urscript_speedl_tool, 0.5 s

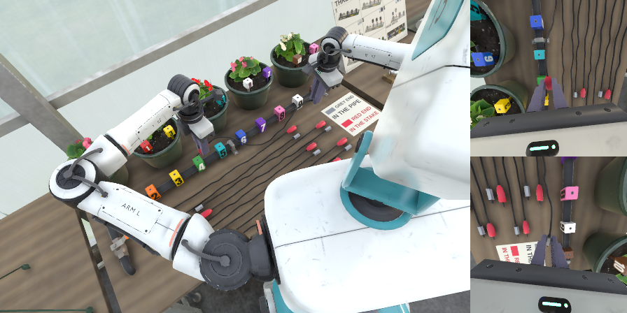R 221 719 723, -5 99 14, -40 -15 91, 13. L -184 667 489, -5 100 5, 64 7 -77, 17. Base. Camera 813, -10 83 55, 99 12 0

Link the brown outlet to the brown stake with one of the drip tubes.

speedl(in_tool([-0.033, 0.032, -0.110, -0.16, 0.48, 0.33]), a=5) # right
rq_move(255) # right
speedl(in_tool([0.222, -0.038, -0.118, 0.08, 0.50, -0.16]), a=5) # left
rq_move(254) # left
set_base([0.000, 0.000, 0.000])
